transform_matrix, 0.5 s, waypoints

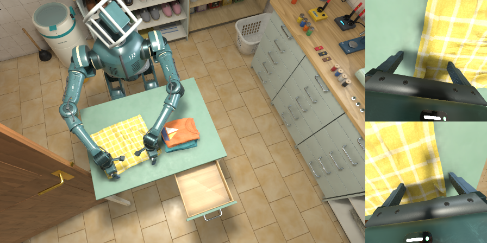R 622 -196 816, 3 5 -100, 98 20 4, 110. L 596 19 817, 6 -17 -98, -99 -16 -3, 110. Base. Camera 1015 108 2184, -39 10 -92, 26 97 0
right matrix: -0.206 0.978 0.025 0.622 0.977 0.205 0.054 -0.196 0.048 0.036 -0.998 0.816; gripper: 0.110
left matrix: 0.152 -0.986 0.062 0.596 -0.972 -0.161 -0.173 0.019 0.181 -0.034 -0.983 0.817; gripper: 0.110
base: 0.000 0.000 0.000

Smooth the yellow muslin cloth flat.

right matrix: -0.176 0.984 0.029 0.610 0.983 0.175 0.052 -0.196 0.046 0.037 -0.998 0.814
left matrix: 0.127 -0.990 0.061 0.589 -0.975 -0.135 -0.175 0.020 0.182 -0.037 -0.983 0.815
